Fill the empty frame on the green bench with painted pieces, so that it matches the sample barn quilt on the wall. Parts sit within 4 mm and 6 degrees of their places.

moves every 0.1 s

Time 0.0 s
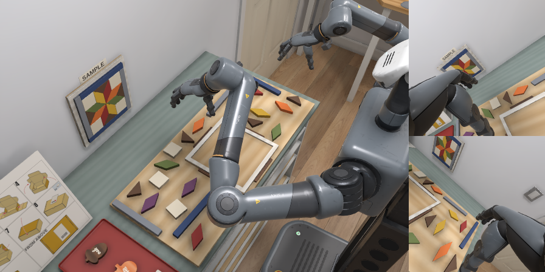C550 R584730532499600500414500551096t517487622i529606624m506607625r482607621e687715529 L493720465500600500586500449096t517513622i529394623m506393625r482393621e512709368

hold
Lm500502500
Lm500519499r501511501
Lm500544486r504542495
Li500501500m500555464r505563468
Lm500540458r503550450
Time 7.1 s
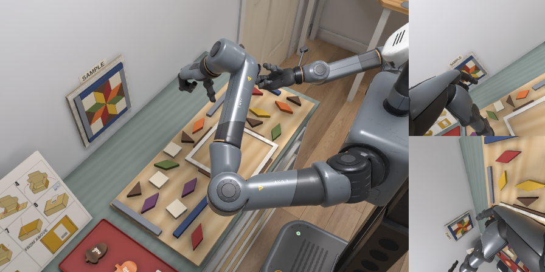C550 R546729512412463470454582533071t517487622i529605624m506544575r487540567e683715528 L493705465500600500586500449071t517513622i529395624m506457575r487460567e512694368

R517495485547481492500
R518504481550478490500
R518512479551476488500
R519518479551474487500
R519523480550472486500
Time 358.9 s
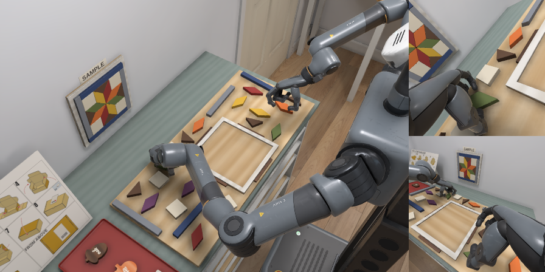C550 R567750493479585452413506548025t517518608i527575609m506544575r487540567e672670533 L465786454500600501552500414028t518484608i527424609m506456575r487459567e521722357

R487479507464523513500e537540495
R485476514462525516500e535546491
R486477523462527517500
R488480530463528518500
R491485535464529517500
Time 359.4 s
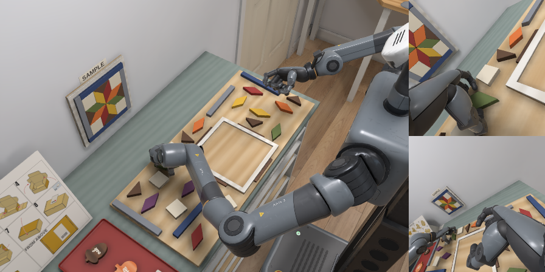C550 R558737503431528434439526575025t517518608i527575609m506544575r487540567e690695527 L465786455500600501552500414028t518484608i527424609m506456575r487459567e521722357

R494492538466528515500e518546480
R498501538468527513500e514546478
R502509535471525510500e510543477
R504514529474522508500e506536479
R504516522478519506500e503530481
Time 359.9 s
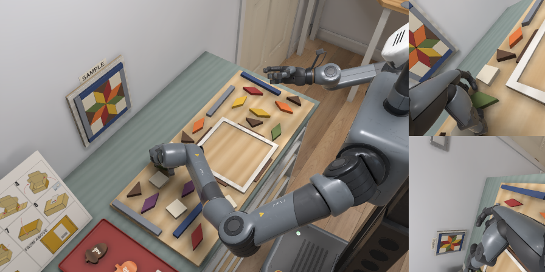C550 R558738522406482469465558574025t517518608i527575609m506544575r487540567e697718516 L465786455500600501552500414028t518484608i527424609m506456575r487459567e521722357

R503516516483515504500e501523485
R503514510488510502500e500516489
R502509506492506501500e500509494
Re500503498
R500501500
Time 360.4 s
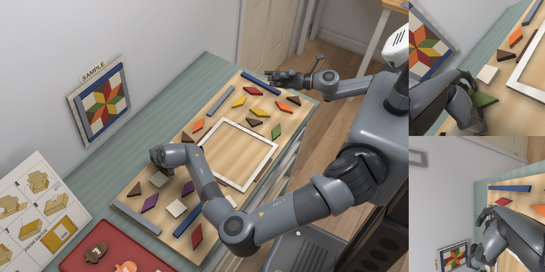C550 R559743527404476486473569567025t517518608i527575609m506544575r487540567e697726510 L465786454500600501552500414028t518484608i527424609m506456575r487459567e521722357

hold
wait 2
R500498499501499500500
R500494498505497499500
R500489495510493498500
R500485490516489496500e502478512
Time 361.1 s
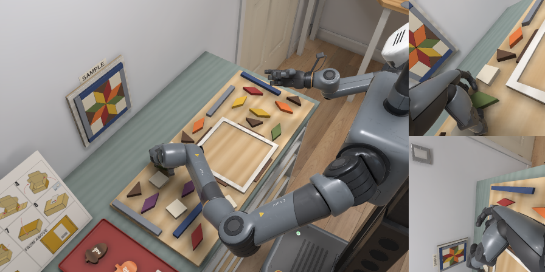C550 R559741525405479479470564571025t517518608i527575609m506544575r487540567e697723512 L465786454500600501552500414028t518484608i527424609m506456575r487459567e521722357

R501484484521485494500e502468516
R501485477526480492500e499462518
R501490470530476489500
R502497464534472486500
R505506462537470483500e486453520
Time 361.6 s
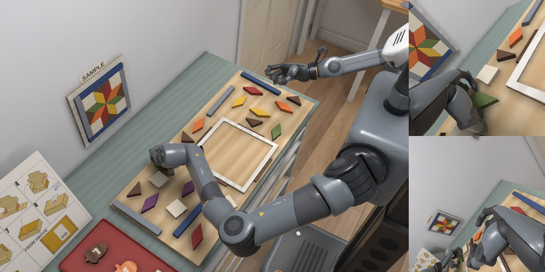C550 R560736511420516442449532580025t517518608i527575609m506544575r487540567e696702522 L465786455500600501552500414028t518484608i527424609m506456575r487459567e521722357

R510515464539469481500
R513521468540469479500e473452518
R514524475539470480500e466453517
R514524482539472482500e461456514
R511520489538474484500e460462511
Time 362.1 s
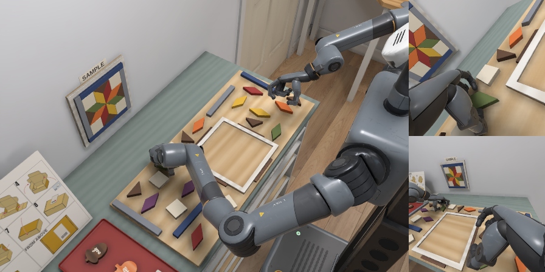C550 R567747497467576444419508558025t517518608i527575609m506544575r487540567e681677531 L465786454500600501552500414028t518484608i527424609m506456575r487459567e521722357

R507515494535477487500e459469508
R503509496531479491500e461475506
R498504498526483495500e467480504
R497503498520486497500e470486501
R496500498515490498500
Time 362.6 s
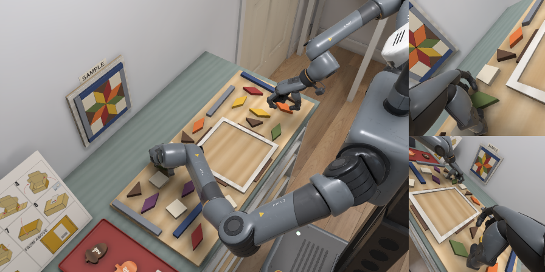C550 R570754496497599490403500526025t517518608i527575609m506544575r487540567e662665534 L465786454500600501552500414028t518484608i527424609m506456575r487459567e521722357

R497499498510494499500e486495501
hold
R500500500501499500500
hold
hold
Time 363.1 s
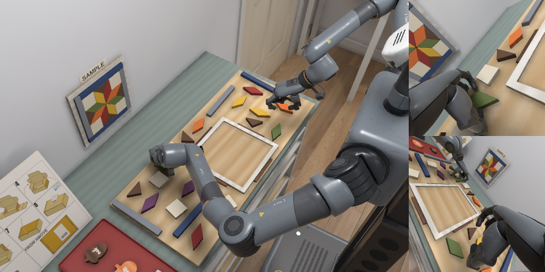C550 R569754495499600502402499518025t517518608i527575609m506544575r487540567e658663534 L465786455500600501552500414028t518484608i527424609m506456575r487459567e521722357

R500501500
R500507499
R500515499e484493499
R500525500e471488497
R499532501e462489496
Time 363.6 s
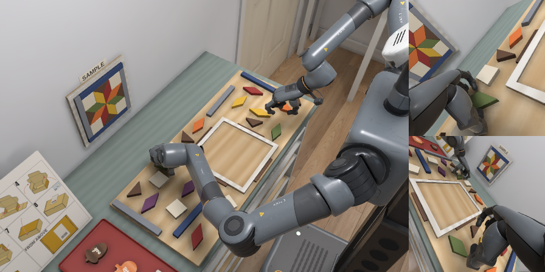C550 R569762495499600502402499518025t517518608i527575609m506544575r487540567e651661534 L465786455500600501552500414028t518484608i527424609m506456575r487459567e521722357

R500533500e462495497
R500529500499501500500e469504499
R500519499
R501511499500500501500
hold
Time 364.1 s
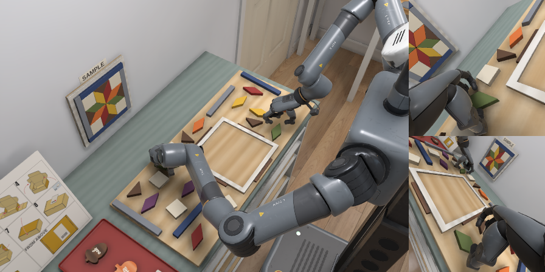C550 R569774495499600501402499518025t517518608i527575609m506544575r487540567e638662533 L465786455500600501552500414028t518484608i527424609m506456575r487459567e521722357

R500501500
hold
hold
hold
R501493500
R501485500
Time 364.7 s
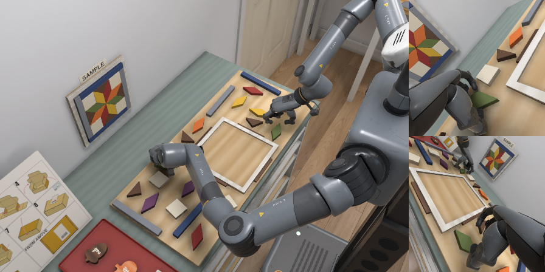C550 R569773495498600501402498518025t517518608i527575609m506544575r487540567e638661533 L465786455500600501552500414028t518484608i527424609m506456575r487459567e521722357

R500475501
R500467501
R500467500
R500472499500500499500e526498498
R500481500
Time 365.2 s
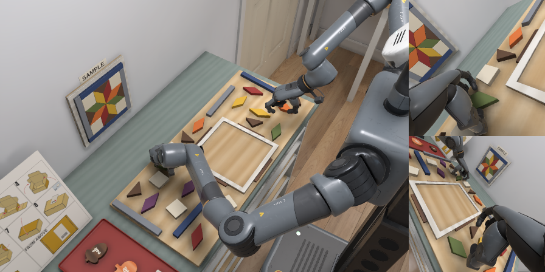C550 R569757495498600501402498518025t517518608i527575609m506544575r487540567e652657531 L465786454500600501551500414028t518484608i527424609m506456575r487459567e521722357

R500489500
hold
hold
R500500500
hold
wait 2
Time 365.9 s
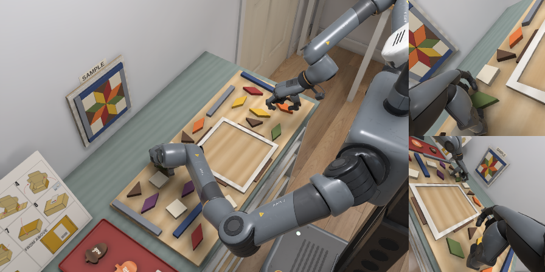C550 R569754495499600501402499518025t517518608i527575609m506544575r487540567e655657531 L465786454500600501552500414028t518484608i527424609m506456575r487459567e521722357

R499499499497502501500
R499498498494504502500e505501500
R499497497491506502500
R498496496487508503500e510503500
R496494494483510504500e512504500
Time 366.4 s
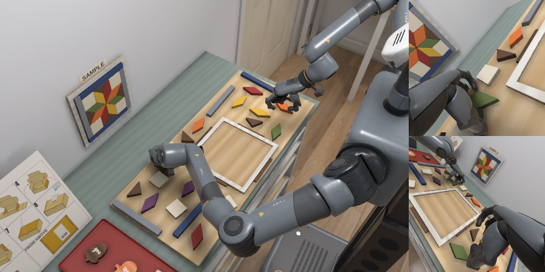C550 R568753494495599488404498527025t517518608i527575609m506544575r487540567e658658532 L465786454500600501552500414028t518484608i527424609m506456575r487459567e521722357

R494491493480511506500e514506501
R493488492477513507500e516508501
R491484491473514508500e517510501
R488480490470515509500e518514502
R486475491466516510500e519517503
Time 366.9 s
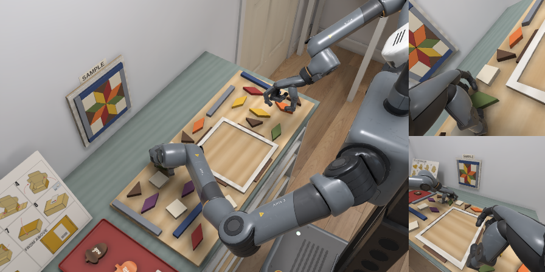C550 R562745488474582449413503549025t517518608i527575609m506544575r487540567e666663532 L465786454500600501552500414028t518484608i527424609m506456575r487459567e521722357

R484469492462517511500e517519503
R483463494459517512500e516522503
R483459498456517513500e514526504
R483456503454516514500e512529505
R484454506451514515500e506532506
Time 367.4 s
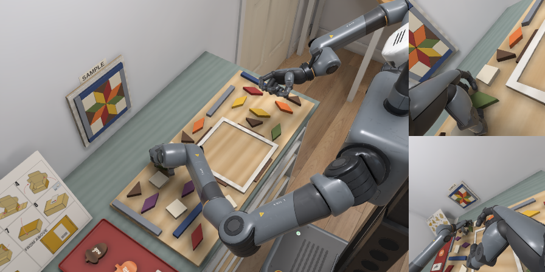C550 R552723485441518422427529562025t517518608i527575609m506544575r487540567e674675534 L465786454500600501552500414028t518484608i527424609m506456575r487459567e521722357

R487455513449513515500e504534506
R490458519448512516500e500534507
R493463523446510515500e494534507
R494471525446508515500e488537508
R495480525447507514500e484537508
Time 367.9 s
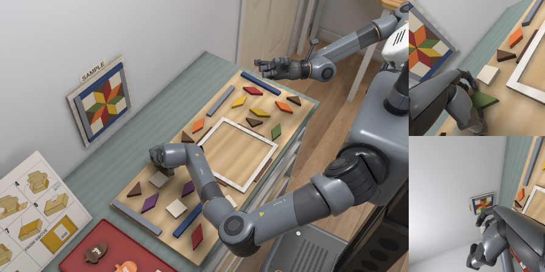C550 R547699496435435460424556532025t517518608i527575609m506544575r487540567e673692538 L465786455500600501552501414028t518484608i527424609m506456575r487459567e521722357

R496490524448505513500e478534507
R497500521450504512500e475527508
R497509517453503510500e472525506
R496517512456502508500e469523504
R496523506459502507500e466519504
